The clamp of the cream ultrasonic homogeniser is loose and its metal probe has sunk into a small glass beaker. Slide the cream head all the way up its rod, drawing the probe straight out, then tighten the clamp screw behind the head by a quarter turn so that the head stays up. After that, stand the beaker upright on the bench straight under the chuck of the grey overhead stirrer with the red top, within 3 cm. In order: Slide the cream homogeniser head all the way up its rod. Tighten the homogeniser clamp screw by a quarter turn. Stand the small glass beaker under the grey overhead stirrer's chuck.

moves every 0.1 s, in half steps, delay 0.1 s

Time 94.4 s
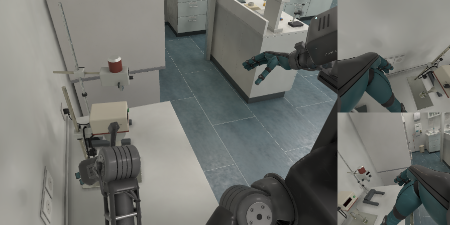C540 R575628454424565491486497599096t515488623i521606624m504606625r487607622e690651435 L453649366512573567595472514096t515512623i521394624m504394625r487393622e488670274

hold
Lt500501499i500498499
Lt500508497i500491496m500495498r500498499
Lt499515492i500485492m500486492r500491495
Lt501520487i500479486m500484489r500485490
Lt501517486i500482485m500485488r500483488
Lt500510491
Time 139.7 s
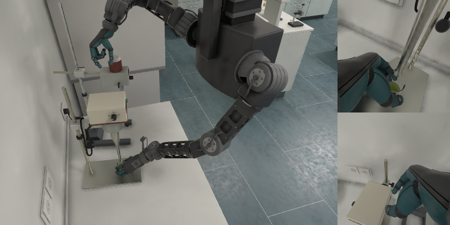C540 R433634484523589461403519487018t515524624i515569625m507544574r490540566e464599596 L434772466436564543556500583040t515483624i521431626m504425625r488432622e545693431

L519484492t501483497i500506498m500506499r500501500e520506462
L540486486e536510445
L559490478500494500500i500508499r500503499e553514450
L566488478500484500500m500505499e562518470
L561484482500474500500e556516491
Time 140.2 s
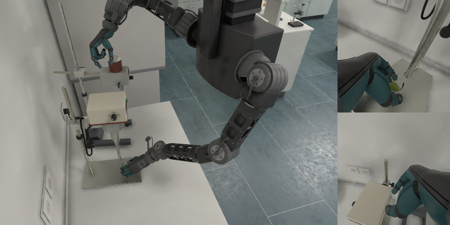C540 R433634484523589461403519487018t515524624i515569625m507544574r490540566e464599596 L441769463436564542555500584036t515479624i521430625m504428625r488432622e552695422

L549482483500466500500e543514506
L542482482500462500500
L540482486500462500500t500486498i499507499m500506499
L540482486499462502500
L540482486499462502500
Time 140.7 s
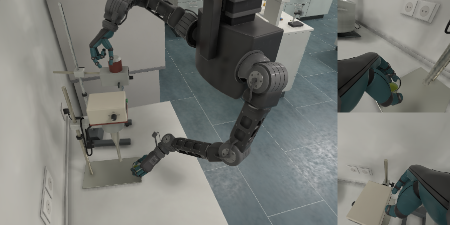C540 R433634484523589461403519487018t515524624i515569625m507544574r490540566e464599596 L454764457426565520526500597032t516478624i521434625m504428625r487432622e564699423

L536484487499466502500
L527486491500472500500
L518492494500482500500
Lt499487497i500505498m501507498
hold
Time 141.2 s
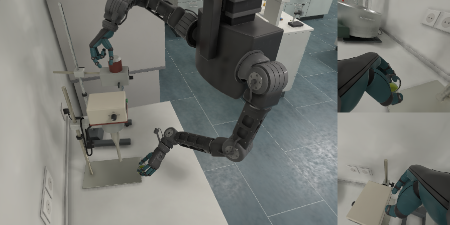C540 R433634484523589461403519487018t515524624i515569625m507544574r490540566e464599596 L461761454423564502503500600032t516478624i521434626m504429625r487432622e568700430

hold
hold
hold
hold
hold
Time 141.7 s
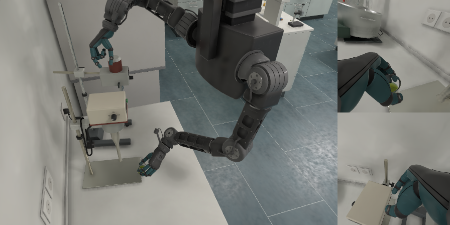C540 R433634484523589461403519487018t515524624i515569625m507544574r490540566e464599596 L461761454423564502502500600031t516478624i521434625m504429625r487432622e568700430

hold
Lt498487497r501503499
hold
L500498500500500497500
L498494499499498492500
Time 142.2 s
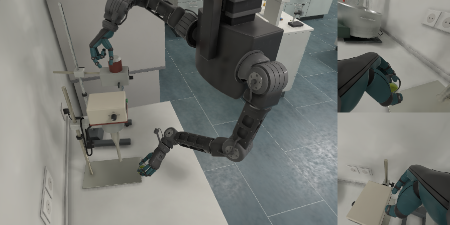C540 R433634484523589461403519487018t515524624i515569625m507544574r490540566e464599596 L461761454424564502503500600032t515478624i521434625m504429625r488432621e568700430

L497492500498498483500
L496488502497500475500
L496488502495500471500e483496505
L497488500496500469500
L497488500497500472500
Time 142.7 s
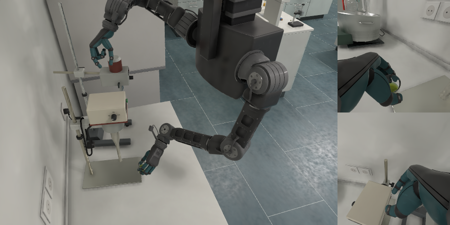C540 R433634484523589461403519487018t515524624i515569625m507544574r490540566e464599596 L461759454437577500502502600032t515478624i521434625m504429625r488432621e566700431

L497490500497500478500e478496503
L497492500498500483500e477496497
hold
L500498500500500497500
hold
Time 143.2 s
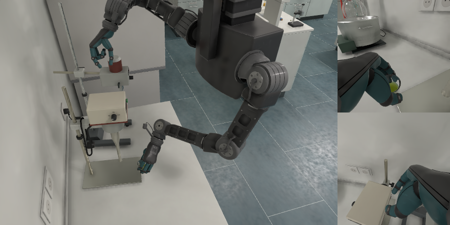C540 R433634484523589461403519487018t515524624i515569625m507544574r490540566e464599596 L461757454449586498503503600032t515478624i521434625m504429625r488432621e561699432

L500500500
hold
B499496500
B497487500
B494476500
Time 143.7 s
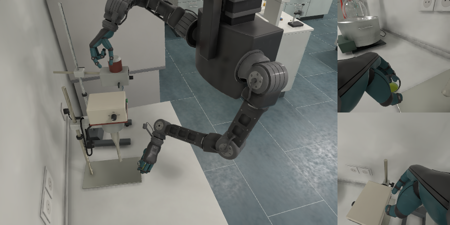C540 R433634485523589461403519487018t515524624i515569625m507544574r490540566e464599596 L461758454449586498503504600032t515478624i521434625m504429625r488432621e561699432

B492465500
B491455500
B489446499
Li499503500 B486439499
B485434500
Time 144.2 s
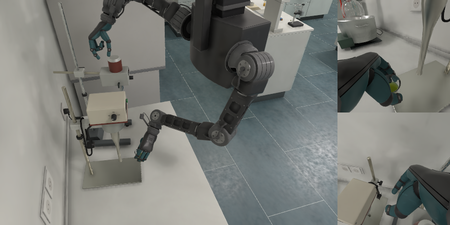C540 R427634506523589461403519488018t515524624i515569625m507544574r490540566e459599614 L455757475449586499503504600032t515478624i521434625m504429625r488432621e556699450

B486431500
B486430500
B485431499
B485433499
B486437500
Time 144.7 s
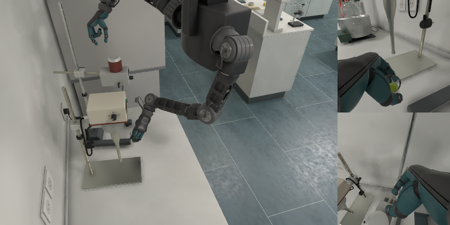C540 R417634541523589461403519488018t515524624i515569625m507544574r490540566e449599648 L445758510449586499503504600032t515478624i521434626m504429625r488432621e546699484

B488443500
B490451500
B492461499
B494471500
B496482500
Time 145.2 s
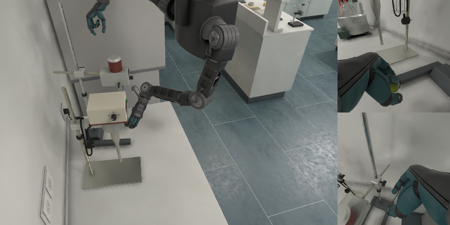C540 R409634566523589461403519488018t515524624i515569625m507544574r490540566e441599676 L438758536449586499503504600032t515478624i521434626m504429625r488432621e538699511

hold
hold
hold
hold
hold
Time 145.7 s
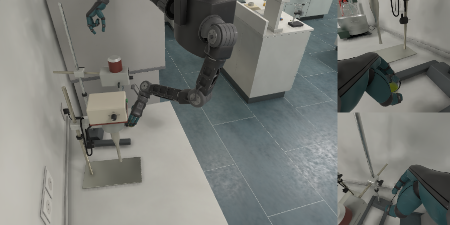C540 R409634569523589460403519488018t515524624i515569625m507544574r490540566e440599680 L437758538449586498503504600032t515478624i521434626m504429625r488432621e537699516

hold
L495516496
L489534491e479494494
L486550486e461490485
L484554485e454486481
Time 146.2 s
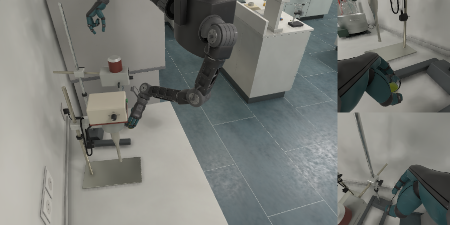C540 R409634569523589461403519488018t515524624i515569625m507544574r490540566e440599680 L436761538449586499503504600032t515478624i521434626m504429625r488432621e535698516

L489550488e459486488
L492538494e467488494
L498526496e475490496
L500518497e484494498
Le491496498
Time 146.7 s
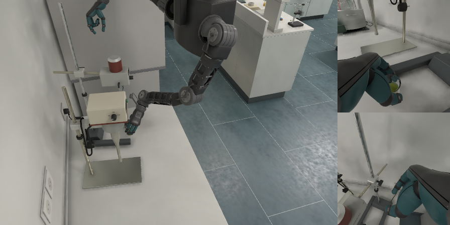C540 R409634569523589461403519488018t515524624i515569625m507544574r490540566e440599680 L434773535449586498503504600032t515478624i521434626m504429625r488432621e526695513

hold
hold
hold
L500500500t498490498i500503499m500506498r500502500
Lt499497500i500501500m500502500r500501500
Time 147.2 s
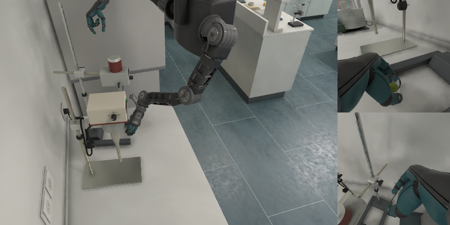C540 R409634569523589461403519488018t515524624i515569625m507544574r490540566e440599680 L434773535449586499503504600032t515478624i521434626m504429625r488432621e525695513

Lt500501500i500499500m500499500r500499500
Lt500503500i500496500m500497500r500497500
Lt500504500i500494500m500495500r500495500
Lt500515500i500481500m500484500r500483500
Lt500515500i500480500m500485500r500482500
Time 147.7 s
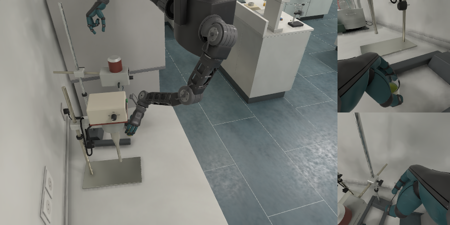C540 R409634569523589461403519488018t515524624i515569625m507544574r490540566e440599680 L434773535449586499503504600039t515481625i521430625m504426625r488429622e525695513

Lr500486500
hold
hold
hold
hold
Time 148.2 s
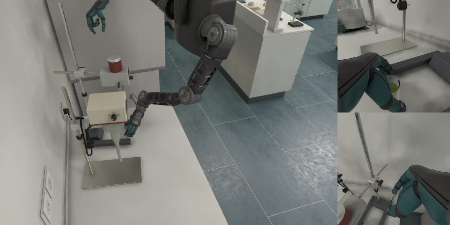C540 R409634569523589461403519488018t515524624i515569625m507544574r490540566e440599680 L434773535449586499503504600071t515496625i521411626m504411625r487410622e525695513

hold
hold
L502498501
L509484502
L520470501e531512484
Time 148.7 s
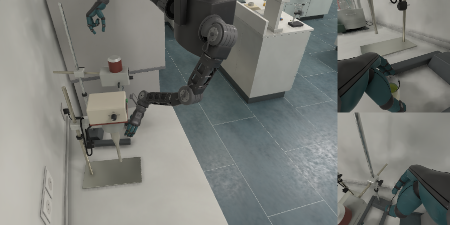C540 R409634569523589461403519488018t515524624i515569625m507544574r490540566e440599680 L434773535449586499503504600071t515496625i521411626m504411625r487410622e525695513

L534456499500500503500e553518478
L546448500501500506500
L560442502502500514500
L571442500502500520500
L588450498503500528500
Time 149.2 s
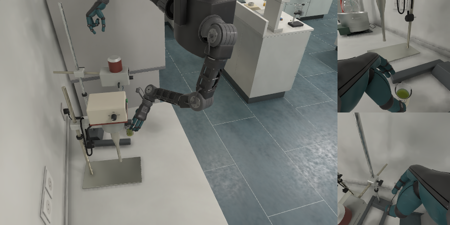C540 R409634569523589460403519488018t515524624i515569625m507544574r490540566e440599680 L444760535444583500503503600071t515496625i521410626m504411625r487410622e537698506

L592456499504500534500e585500448
L585466499504500531500e572494455
L564474500503500525500e553494468
L534486502e530496485
L513496503501500506500
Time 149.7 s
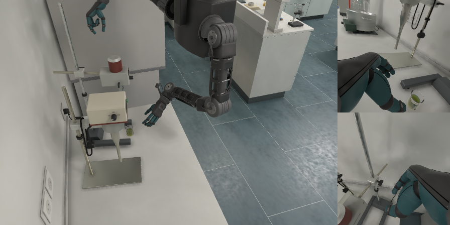C540 R409634569523589460403519488018t515524624i515569625m507544574r490540566e440599680 L463750535426568502503500600071t515496625i521410626m504411625r487410622e557698495

hold
L500500500
hold
hold
hold
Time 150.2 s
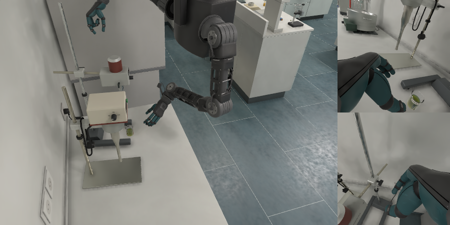C540 R409634569523589461403519488018t515524624i515569625m507544574r490540566e440599680 L464750535426567502503500600071t515496625i521410626m504411625r487410622e558698494

hold
hold
hold
hold
hold
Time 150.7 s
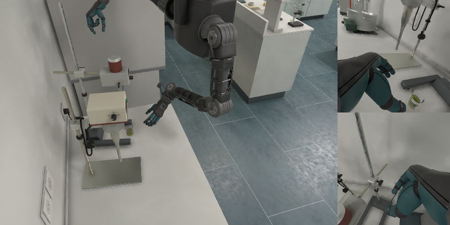C540 R409634569523589461403519488018t515524624i515569625m507544574r490540566e440599680 L464750535426567502503500600071t515496625i521410626m504411625r487410622e558698494

hold
hold
hold
hold
hold
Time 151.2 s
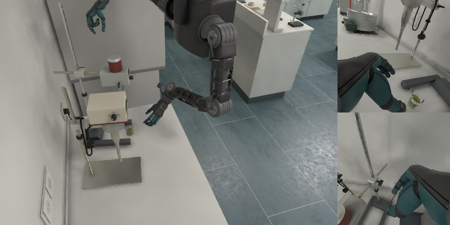C540 R409634569523589461403519488018t515524624i515569625m507544574r490540566e440599680 L464750535426567502503500600071t515496625i521410626m504411625r487410622e558698494

done
